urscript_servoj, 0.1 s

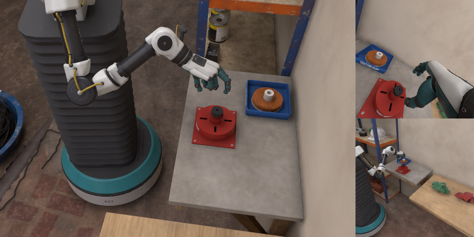R joints 3 33 125 5 -78 35, 465 -380 1052, 27 -12 -96, 90 -32 30, 73, tips 15 2 124, 24 91 126, 6 90 125, -10 40 66, -21 40 60. Torso joints 427. Base. Camera 319 -1198 1884, 3 64 -77, 100 -3 1
servoj([0.0448, 0.5722, 2.1834, 0.0887, -1.3586, 0.6042])
rq_move(61)
set_thumb([0.015, 0.002, 0.124])
set_index([0.024, 0.091, 0.126])
set_middle([0.006, 0.090, 0.125])
set_ring([-0.010, 0.040, 0.066])
set_little([-0.021, 0.040, 0.060])
set_torso([0.427])
set_base([0.000, 0.000, 0.0000])

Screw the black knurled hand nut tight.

servoj([0.0399, 0.5702, 2.1976, 0.0763, -1.3583, 0.6045])
set_thumb([0.014, 0.002, 0.124])
set_index([0.024, 0.091, 0.125])
set_base([0.000, 0.000, -0.0002])
